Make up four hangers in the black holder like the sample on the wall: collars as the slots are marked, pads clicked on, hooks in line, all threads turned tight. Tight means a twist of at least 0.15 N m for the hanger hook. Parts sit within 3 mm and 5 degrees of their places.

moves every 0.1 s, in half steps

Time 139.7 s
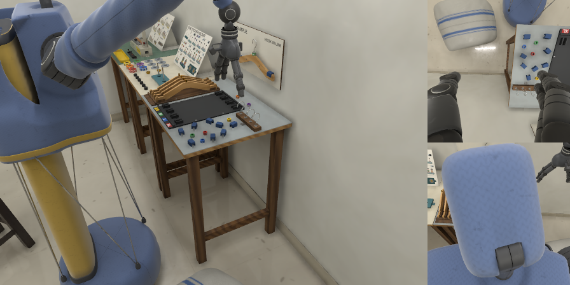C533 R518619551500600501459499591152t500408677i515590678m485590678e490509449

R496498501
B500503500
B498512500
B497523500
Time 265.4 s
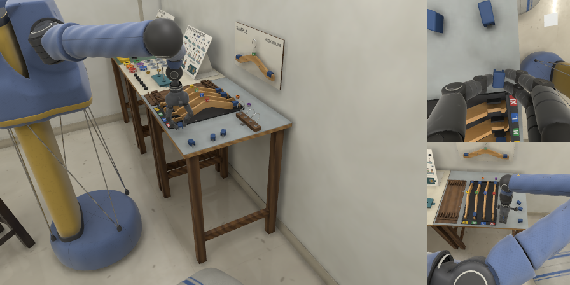C533 R457690602500600500402500479018t500479676i515520677m485519678e464561504

R481462557496554499500
R478472566494566500500e536478581
R475478571494570502500e535480585
R474482574494572502500e532488584
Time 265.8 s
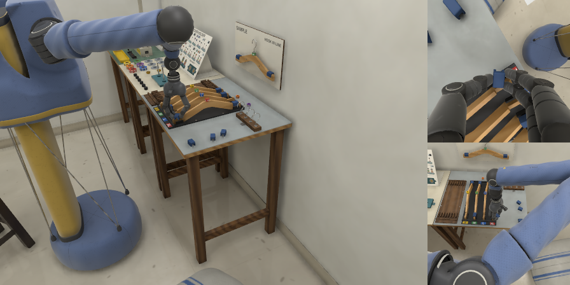C533 R453684616499600496404500527018t500479676i515520677m485519678e471555522

R475486571496572501500e526496578
R475488570496572501500e522498573
R475488570497570503500e518500566
R475492565497566503500
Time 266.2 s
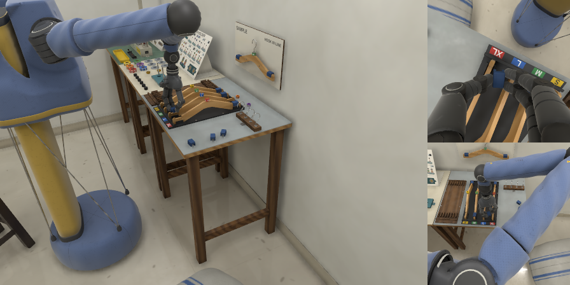C533 R448682631494600494431500572018t500479676i515520677m485519678e476554540

R480496559497560503500
R484504546499548503500
R487512532501532502500
R491508518501518502500
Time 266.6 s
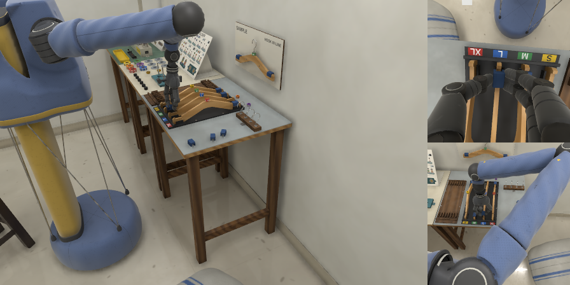C533 R445684640491599495456500590018t500479676i515520677m485519678e479557549

hold
hold
hold
R499502498502496499500
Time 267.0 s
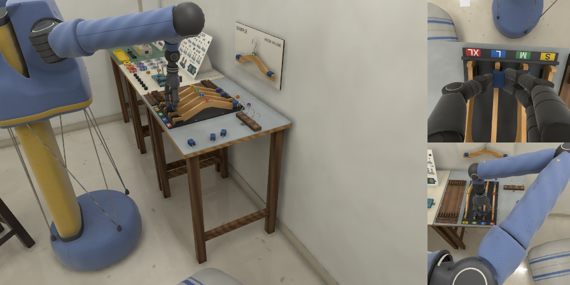C533 R445684641490599496457500590018t500479676i515520677m485519678e479557549

R501504496502494499500
R501508496502496499500
R497510499
R496514501
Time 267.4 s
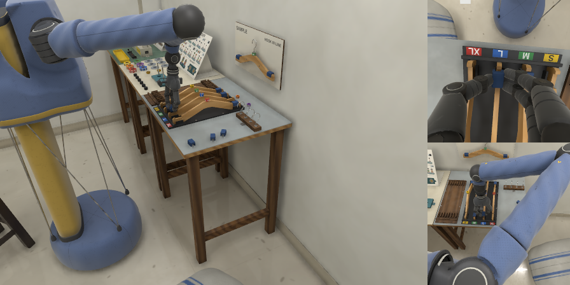C533 R445686640491599497455499589015t500481676i515519677m485518677e479559548

R497514503
R498514501
R498512501e501506497
R500508500
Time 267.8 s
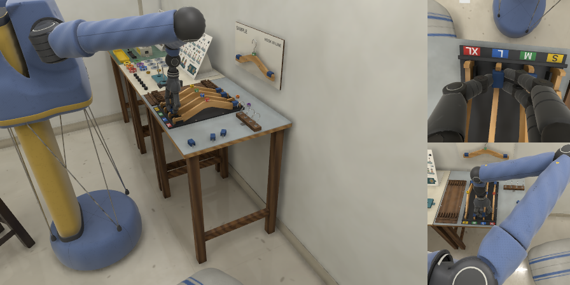C533 R446690640491599497455499589015t500480676i515519677m485518677e480561548

R501502504501500497500
R501504502504500492500
R496506499506500487500
R493508498506502487500
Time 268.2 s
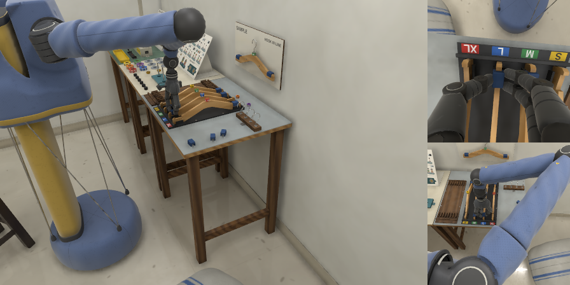C533 R446691640497600500455499589016t500480676i515519677m485518678e480562548

R493512498505500490500
R496514499
R496518499499500498500
Rm500486496
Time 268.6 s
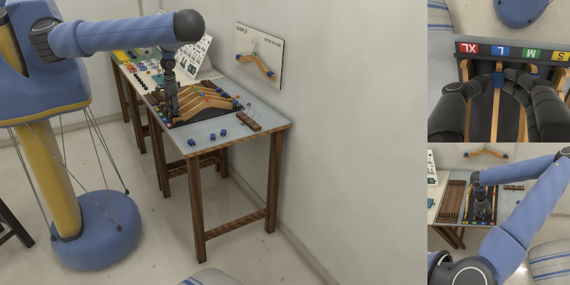C533 R446692640500600501455499589017t500479676i515519677m485518677e480563548

hold
R496510499
R496504499
R496500499
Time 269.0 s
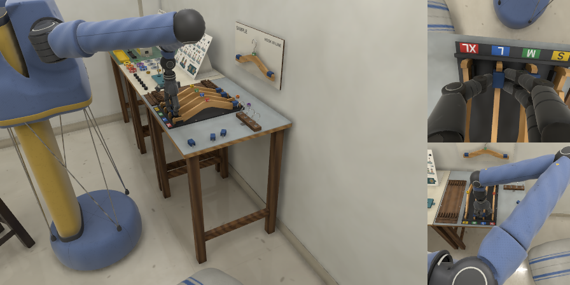C533 R446692640500600501455499589018t500479676i515519677m485519678e480563548

R496496499
R496496499
Rm500485494
hold
hold
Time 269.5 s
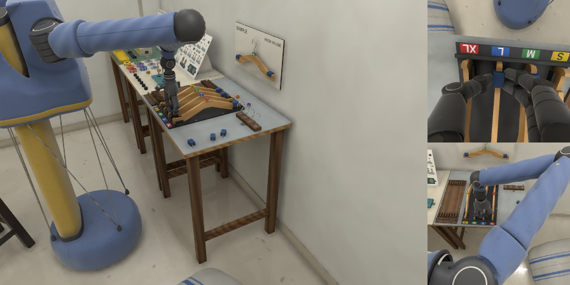C533 R446692640500600501455499589018t500479676i515520677m485519678e480563547

hold
Rt500514495i500490497m500488496
Rt500505499i500496499m500496499
Rt500499500i500501500m500501500
Rt500498500i500502500m500502500
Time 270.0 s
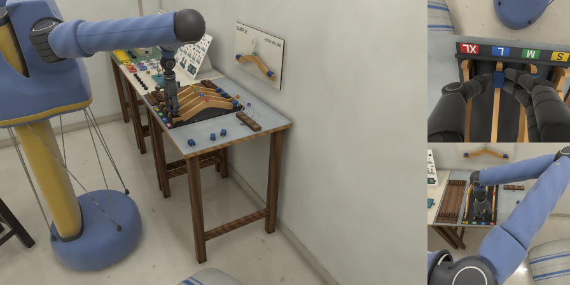C533 R446691640500600501455499589021t500477677i515521678m485520678e480563547

R496498501t500497500i500503500m500503500
Rt500496500i500504500m500504500
hold
Rm500504500
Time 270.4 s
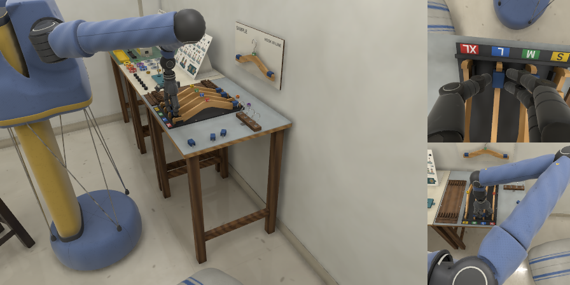C533 R445691640500600501455499589029t500473677i515525678m485524678e480563548

hold
Ri500501500
R498492501
R498470501e495478491
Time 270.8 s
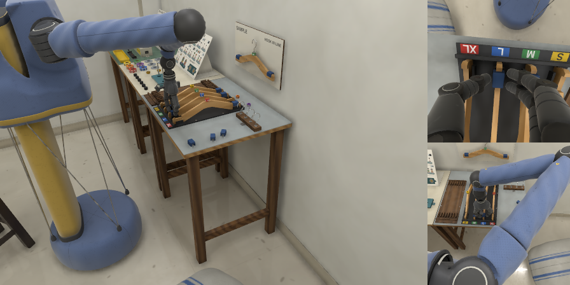C533 R446691640500600501455499589031t500472677i515526678m485526678e480562548

R499448496500496500500
R508446472500480500500
R521462442500460500500
R530482418500444500500e469492394
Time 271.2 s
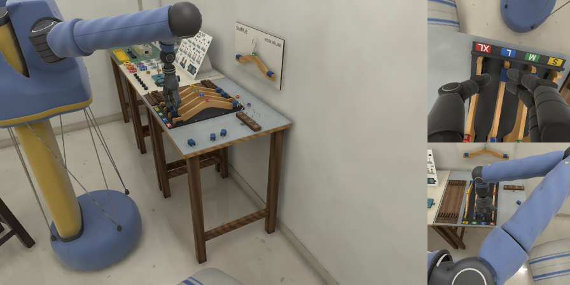C533 R448682633500600501442499581031t500472677i515526678m485526678e476556537

R535496408498434501500e465498389
R537504403498430501500e459508385
R535506404498430501500e455514384
R535506404499430498500e449516393
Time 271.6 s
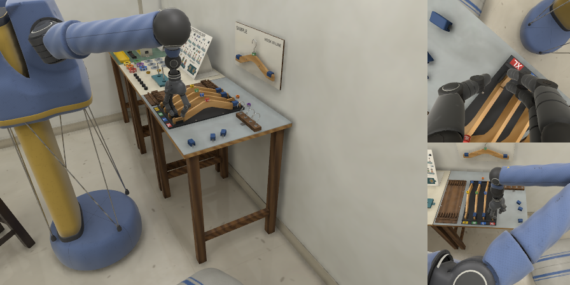C533 R456682613499600501410499543031t500472677i515526678m485526678e468556514

R536506406499430498500e446518396
R534506406497432499500e445520400
R534506406497434499500e444522407
R535506408497434499500e441520412
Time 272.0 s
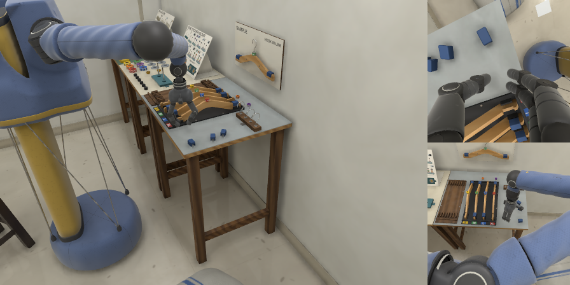C533 R464684592499600501400499494031t500472677i515526678m485526678e456560492

R534508413499436498500e439522419
R528512425499444498500e448522433
R521512442499456498500
R510512467497474499500
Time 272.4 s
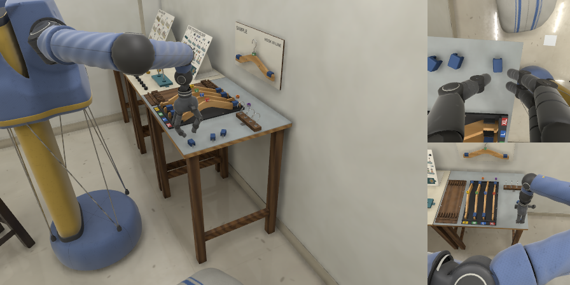C533 R470687575500600501411500454031t500472677i515526678m485526678e445564478

R502506487
hold
hold
hold
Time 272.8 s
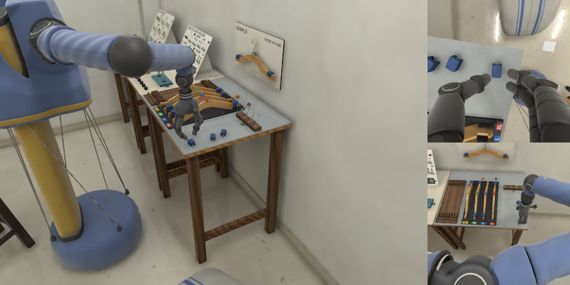C533 R471688573500600500413500450031t500472677i515526678m485526678e444565477

R504510499
R509524497
R508532497
R501532502
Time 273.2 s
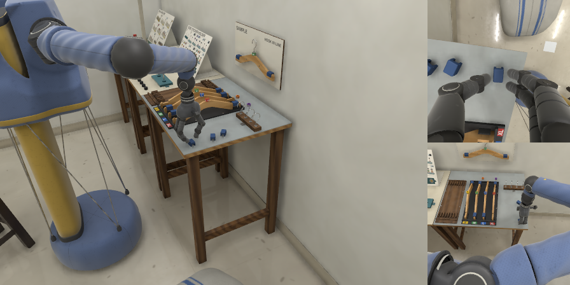C533 R473693573500600500413500451031t500472677i515526678m485526678e445566478

R496528501
R496520501
R496510501
hold
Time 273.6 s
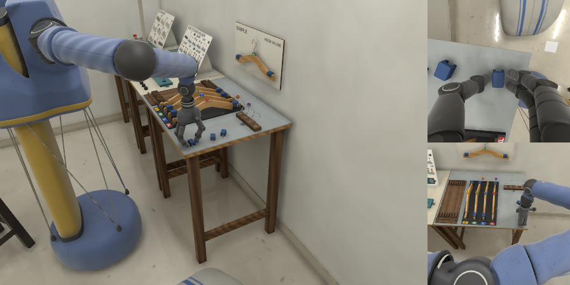C533 R472698573500600500413500451031t500472677i515526678m485526678e446568479

hold
Rt500504500i500496500m500495500
Rt500505500m500494500
Rt500505500i500496500m500494500
Rt500505500i500496500m500494500
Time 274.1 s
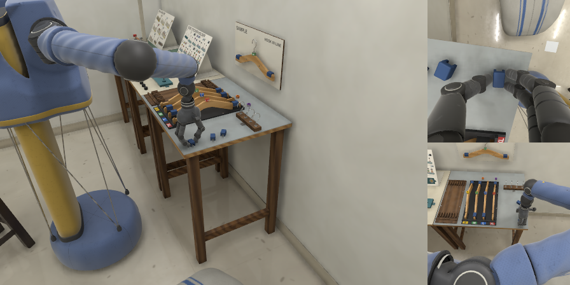C533 R472698573500600500413500451023t500477677i515523678m485522678e446568479

Rt500501500i500496501m500499500
R498498501t500502499i500499500m500498499
Rt500509497i500495498m500493497
Rt500516494i500490496m500487496
R498494501t500520491i500486494m500484494
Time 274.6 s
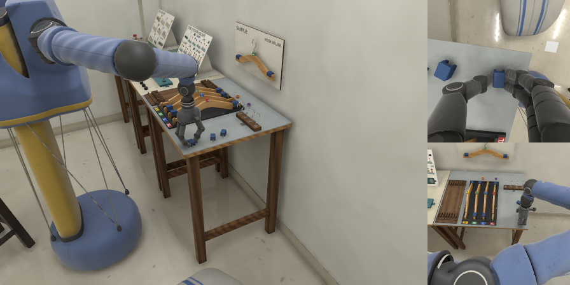C533 R472698573500600500413500451019t500479676i515521678m485520678e446569479

R498482501t500519492
R495472504500498500500t500519492i500486495m500484494
R491470518500486500500
R485474537503470501500
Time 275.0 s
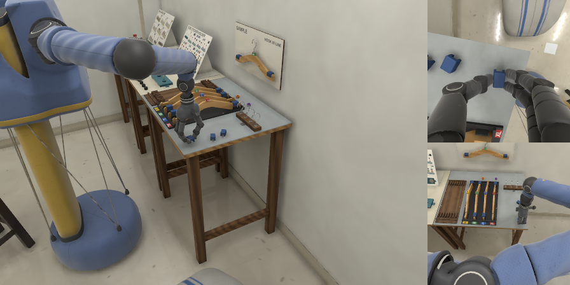C533 R472693575500600500417500444018t500480676i515521678m485520678e446567479

R477476556503454503500
R471476571503442503500
R468476580501434504500
R463476586502430506500e550476574
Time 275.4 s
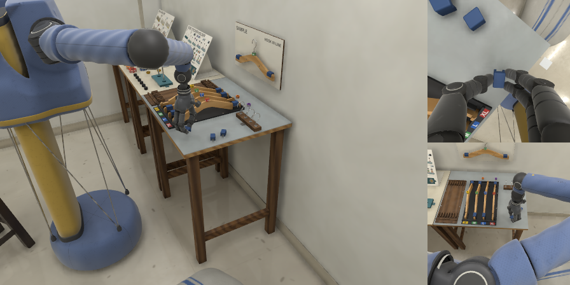C533 R466689591497600501449499414018t500480676i515521678m485520678e454564489

R463476586502430506500e549472576
R465474585504428505500e544474582
R463476586502428506500e546476586
R465478585500430506500e545476597
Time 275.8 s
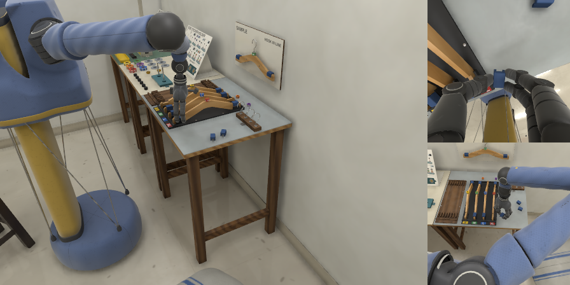C533 R458684609493600500500499400018t500480676i515521678m485520678e465557509

R468482582500434506500e541478596
R470488573500440506500e534484588
R476498554501454504500e523496568
R483506537501470502500e516502547
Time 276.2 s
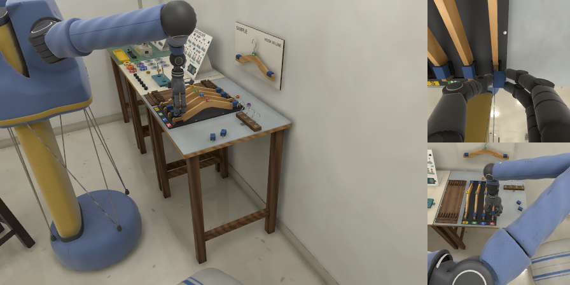C533 R453683623491599496539500408018t500480676i515521678m485520678e473553529

R489506518501486502500
hold
hold
hold
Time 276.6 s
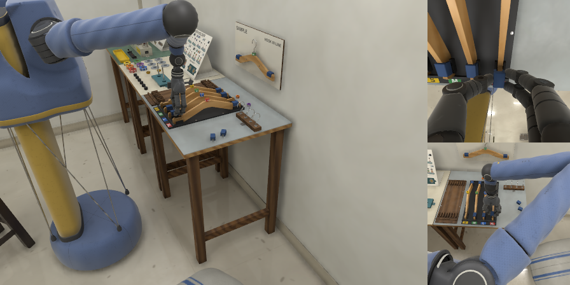C533 R453684624490599496542500409018t500480676i515521678m485520678e474553532

R498500501500496500500
R497504499498494501500
R497508499
R498512501
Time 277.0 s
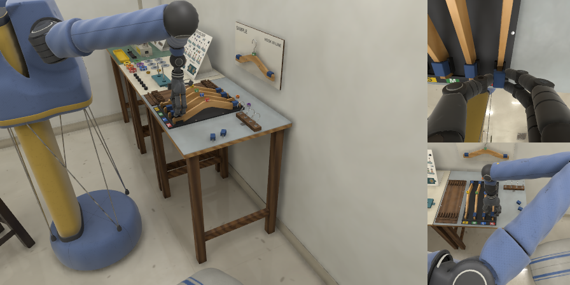C533 R453685624490599495545500411018t500480676i515521678m485520678e475553533

R498514501
R496514501
R496514501
R498512501
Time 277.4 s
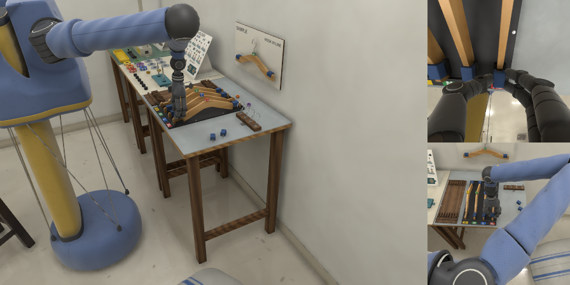C533 R452689624490599494545500411018t500480676i515521678m485520678e475556534

R501508502
R501502504499500498500
R499502503502500493500
R496506501506500485500
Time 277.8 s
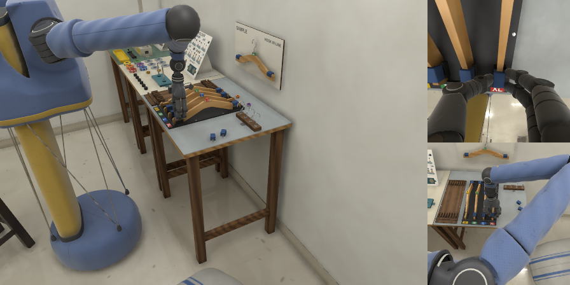C533 R453691624493600495545499411018t500480676i515521678m485520678e476557534

R493510498506500485500
R493512498505500490500
R494514500
R496518499
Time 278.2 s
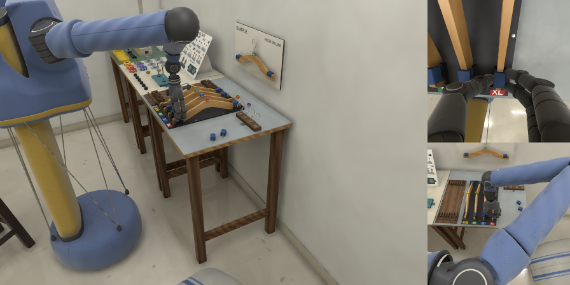C533 R453692624500600498545499410018t500480676i515521677m485520678e475558533

hold
hold
R494510500
R494504500
R496498499e498498494
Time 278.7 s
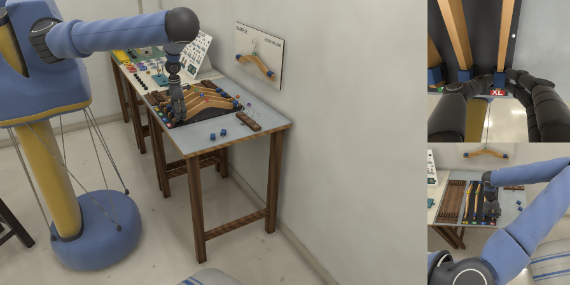C533 R453692624500600498545499410018t500480676i515521677m485520678e476559533

R496494499e497496492
Re497498492
hold
hold
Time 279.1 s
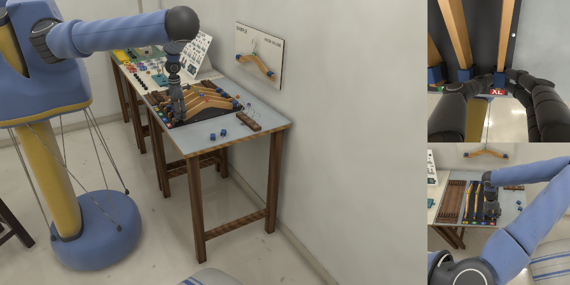C533 R453692624499600498545499411018t500480676i515521678m485520678e475557533

R496496501
Rt500514495i500489497m500487496
Rt500505499i500496499m500496499
Rt500499500i500501500m500501500
Rt500498500i500502500m500502500
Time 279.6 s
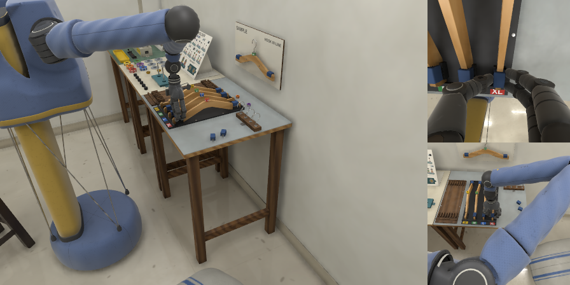C533 R453691624499600498545499411021t500479676i515522678m485521678e475557533

Rt500497500i500503500m500503500
Rt500497500i500504500m500503500
Ri500503500
Rt500497500i500501500m500503500
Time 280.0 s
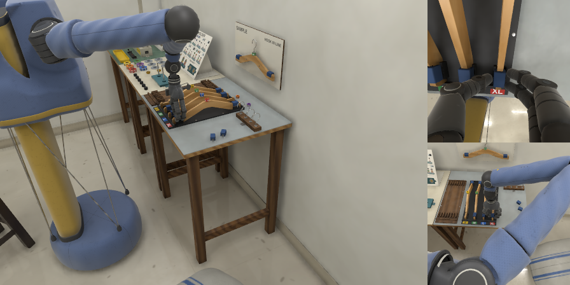C533 R453691624499600498545499411028t500475676i515526678m485525679e475557533

hold
Rt500498500
R498492501
R498470501t500499500
R499448498500504500500
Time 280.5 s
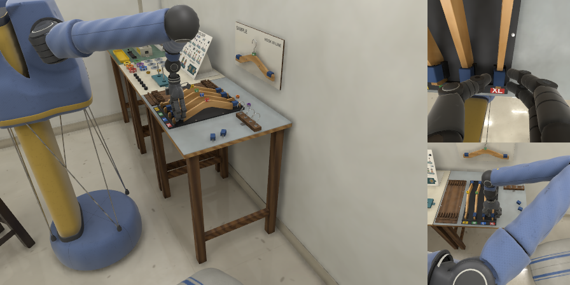C533 R453689624499600498545499411031t500473676i515526678m485527679e475556532

R515448487499524498500
R532462470500546500500
R547480457500564500500e475500430
R553496451500574500500i500501500e474508429
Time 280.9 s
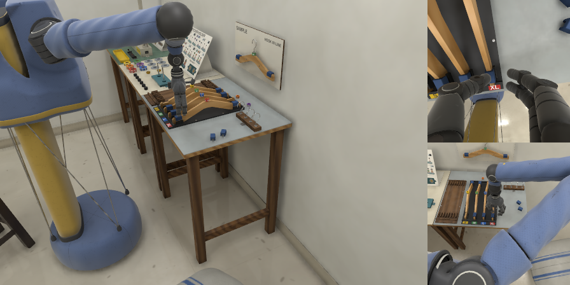C533 R459681618499600499516499401032t500472676i515526678m485527679e470553521

R555502450499578498500e475516430
R556504452499576498500e475518439
R556504452499576498500
R555504450499578498500
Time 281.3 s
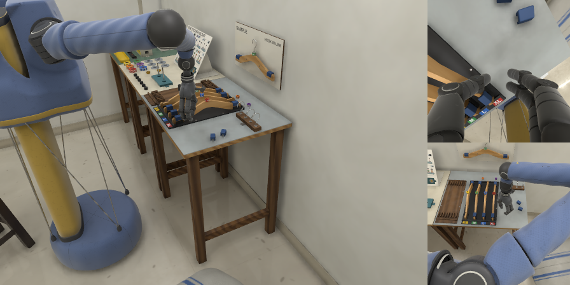C533 R472682607498600500459499409032t500472676i515527678m485527679e465556508

R554506448499578498500
R554506448499578496500e477518455
R555506450499578496500e478514461
R556506452499578498500e480516465
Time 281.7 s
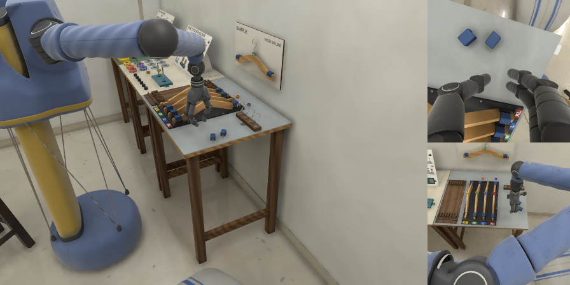C533 R484684596499600501415500447032t500472676i515527678m485527679e460560498

R551508451499572498500e481516468
R546508455497566499500
R537510465497554499500
R526512477499538498500
